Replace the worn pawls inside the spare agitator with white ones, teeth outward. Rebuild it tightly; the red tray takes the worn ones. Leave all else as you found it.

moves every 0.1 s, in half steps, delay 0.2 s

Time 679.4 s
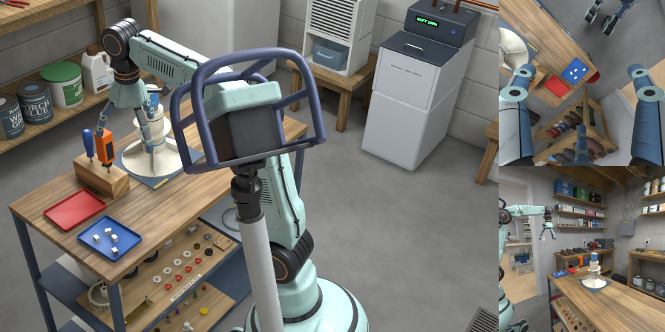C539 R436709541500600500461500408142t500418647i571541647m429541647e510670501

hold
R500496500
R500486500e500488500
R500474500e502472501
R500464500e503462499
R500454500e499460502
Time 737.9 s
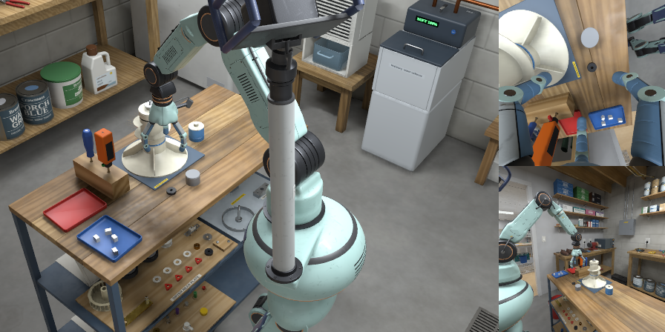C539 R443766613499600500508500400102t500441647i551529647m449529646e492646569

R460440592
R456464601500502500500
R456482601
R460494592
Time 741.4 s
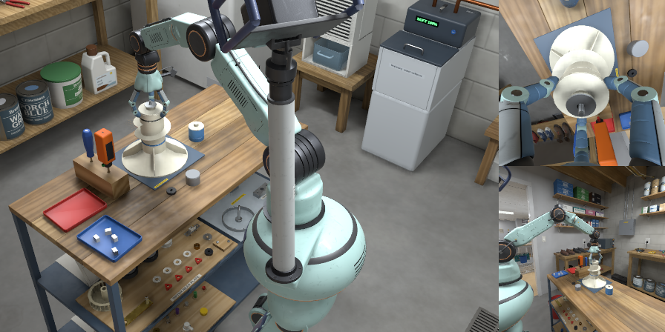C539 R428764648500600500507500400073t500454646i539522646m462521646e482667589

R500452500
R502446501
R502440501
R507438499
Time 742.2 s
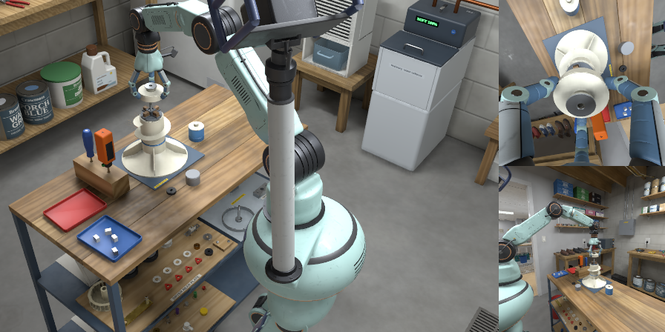C539 R431745648500600500507500400073t500454646i538522646m462522646e488659585

R578580490
R572590490
R568594490
R563596490501500498500
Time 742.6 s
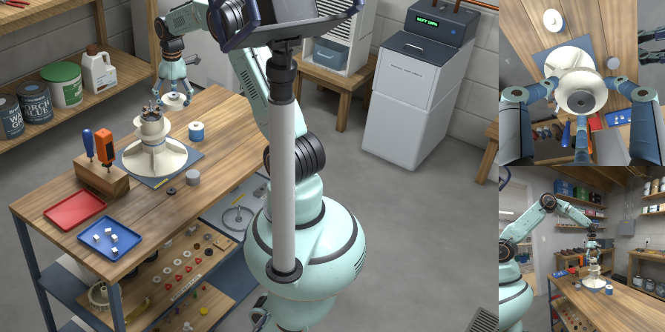C539 R449753645499600500507500400073t500454646i538522646m462522646e496651582

R562598492
R560600491
R560598491
R561598489
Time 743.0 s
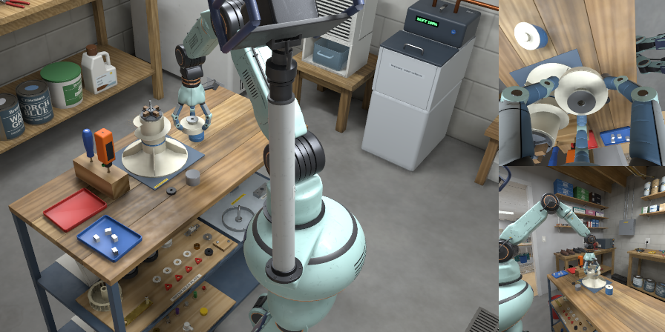C539 R464775643500600500507500400073t500454646i538522646m462522646e498654587

R559594490
R554590491
R542576494
R525558498
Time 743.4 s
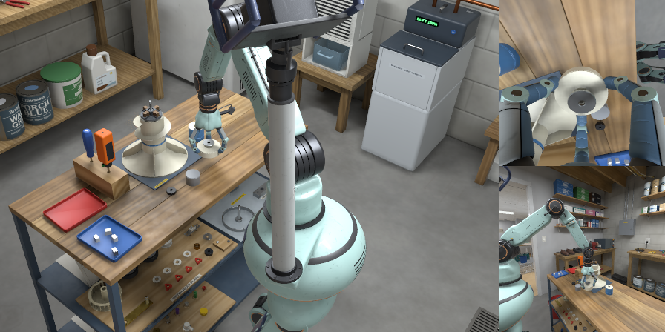C539 R477797641500600500507500400073t500454646i538522646m462522646e498662596

R512538498
R503524499t500515497i482489495m519490495
R500514500t500505499i494496499m507496499
Rt500499500i501500500m499500500
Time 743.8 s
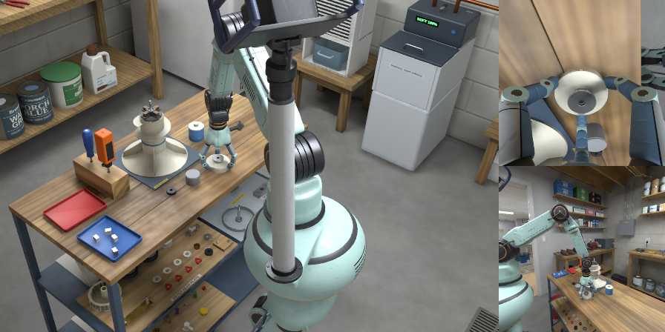C539 R484810640500600500507500400073t500455646i538522646m462522646e498670603

Rt500497500i503501500m497501500
Rt500495500i504502500m496502500
Rt500486500i513508500m488507500
Rt500489501i511507501m488507501
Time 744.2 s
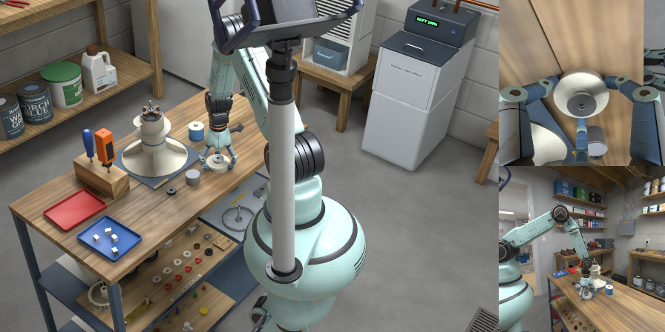C539 R484812640500600500507500400077t500452646i540523646m460523646e498671603

Rt500494500i507504500m492505500
Ri502501500m498502500
hold
hold
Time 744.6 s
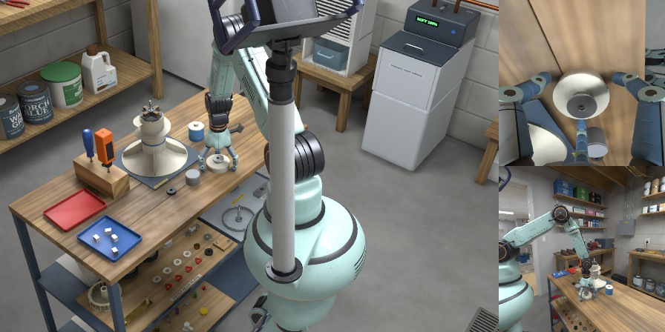C539 R484812640500600500507500400102t500441647i551530647m449529647e498671603

hold
R500486500
R500470500
R501458498
R499452497t500507500i494497500m505497500
R491440500t500513500i489494500m511494500
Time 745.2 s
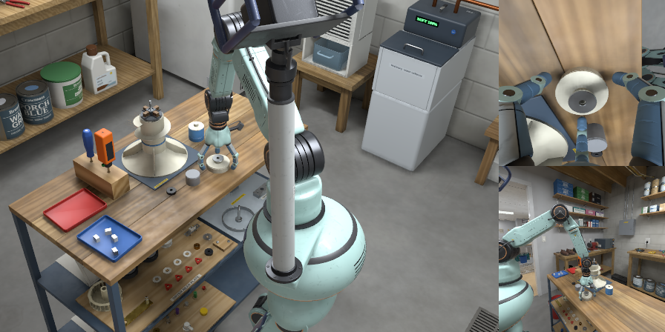C539 R484809640500600500507500400102t500441646i551529646m449530646e498668602

R478430501i489494500m511494500
R456420501500494500500i489494500m511494500
R436418501498490499500t500507500i490494500m510494500
R429416502498488499500t500511500i490494500m510494500
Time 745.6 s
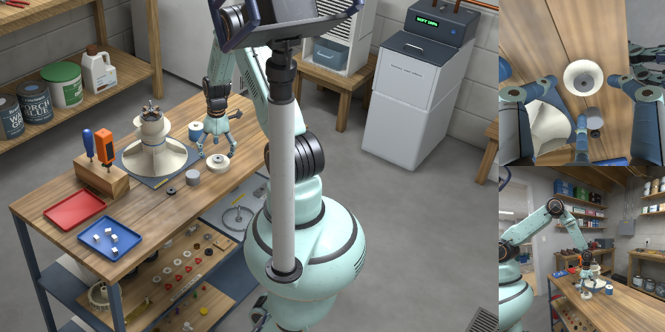C539 R481795640500600501507501400082t500452646i543525646m457525646e500660596

R427416503500486500500t500511500i490494500m510494500
R425416502500486500500t500511500i490494500m510494500
R425418502498486499500t500511500i490494500m510494500
R423420502497488501500t500511500i490494500m510494500
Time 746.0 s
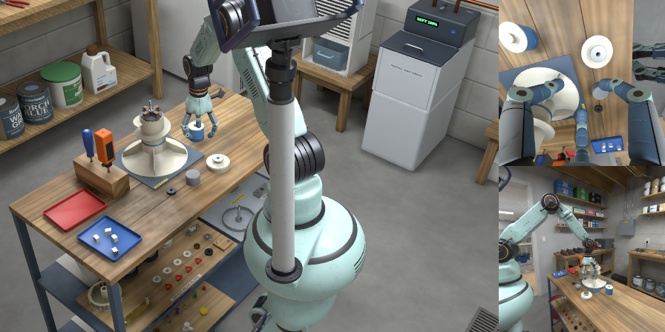C539 R466777641500600501517501401057t500463646i531518646m469518647e498653586

R422422503499488502500t500511500i496497500m506497500
R418426504500486500500t500504500i496497500m504497500
R411432503500484500500t500501500i499500500m501499500
R409450504499482502500t500504498i492496497m507496497
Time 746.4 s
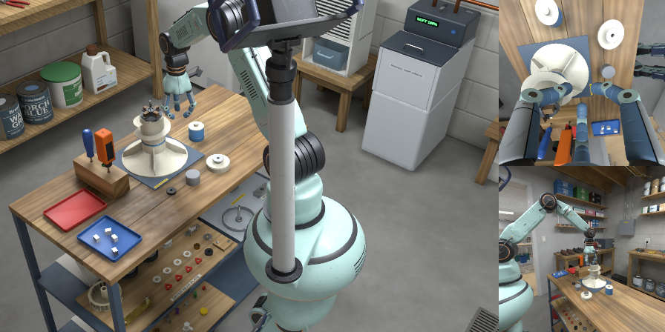C539 R449759641500600500526500403031t500476646i520512647m479512647e495651581

R411474503499484502500t500502500i498499500m502499500
R431510503500490500500t500506498i492495496m508495496
R454538502t500512495i485491492m515491492
R478544501t500502499i497498499m503498499
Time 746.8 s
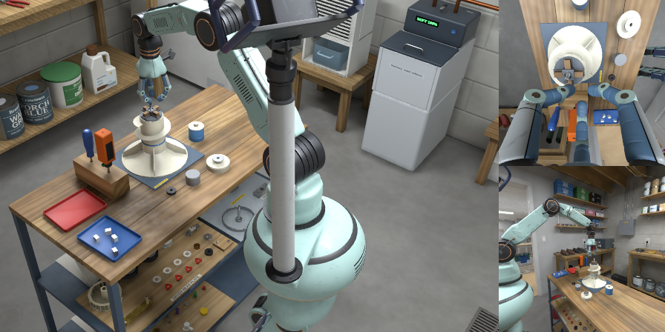C539 R430747642500600500538500407021t500480645i516509645m484509645e487657582

R493536501t500495503i507504504m493504504
R497520501
hold
hold
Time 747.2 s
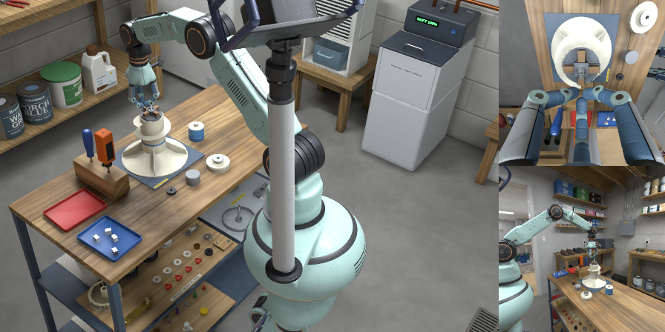C539 R423755642501600500539500408011t500484644i511506644m489506644e482663584

hold
hold
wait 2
R501512498
R501522498
